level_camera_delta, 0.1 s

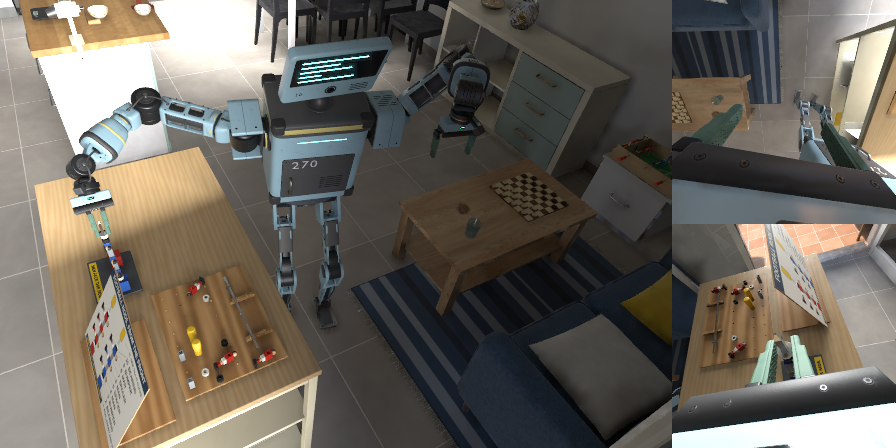R -632 1113 1016, 35 69 -64, -88 0 -48, 20. L 432 890 1235, 0 100 0, -97 0 -25, 110. Base. Camera 1403, 5 71 70, 100 -8 0

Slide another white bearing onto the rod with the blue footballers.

R500508500500500500480 L500500500 B500500500
